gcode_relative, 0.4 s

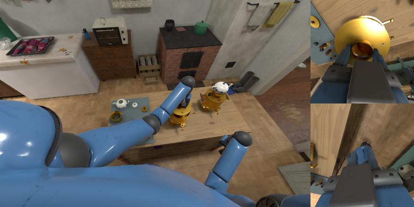R 387 -364 169, 7 -3 -100, -52 -85 -1, 32. L 588 -48 263, 0 1 -100, -14 -99 -1, 67. Base. Head 14 56. Camera 101 17 945, 55 14 -83, 25 -97 0

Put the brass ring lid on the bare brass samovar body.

T2 G91 G1 X4.2 Y-10.7 Z-2.3 A0.1 B0.2 C0.0 S57.1
